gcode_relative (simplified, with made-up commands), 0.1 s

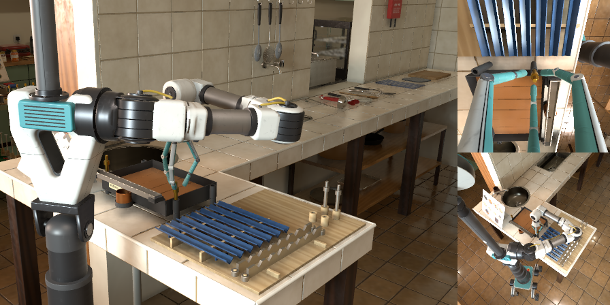R 356 -195 139, -1 3 -100, -50 86 3, 35, tips 0 -24 200, 21 12 200, -21 12 199. Base. Camera -1115 -669 743, 93 20 -31, 21 -98 2

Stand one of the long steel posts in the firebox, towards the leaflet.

G91 G1 X5.2 Y-12.0 Z13.2 A0.0 B0.0 C0.0 S35.4
